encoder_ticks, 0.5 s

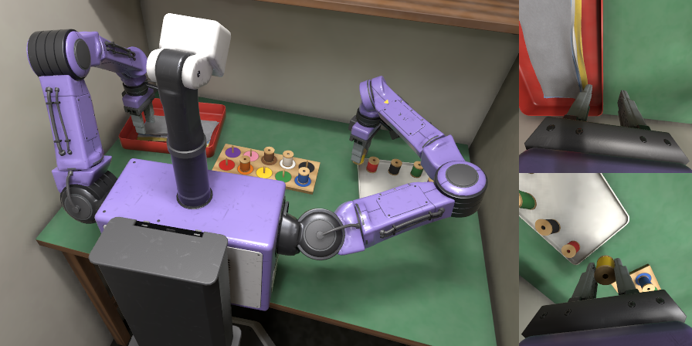R joints 131 68 56 106 69 110 114, 475 -346 921, 0 -1 -100, -90 44 -1, 33. L joints 162 8 -6 109 10 -62 96, 468 314 927, 0 0 -100, -99 12 0, 48. Torso joints 635. Base. Camera -422 -210 1699, 69 12 -71, 19 -98 2
3534,2823,2681,3257,2831,3294,3347,33,3897,2142,1977,3287,2157,1344,3139,48,635,0,0,2048

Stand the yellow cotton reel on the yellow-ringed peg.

3481,2694,2756,3314,2915,3232,3436,22,3897,2143,1977,3287,2157,1344,3138,48,635,0,0,2048
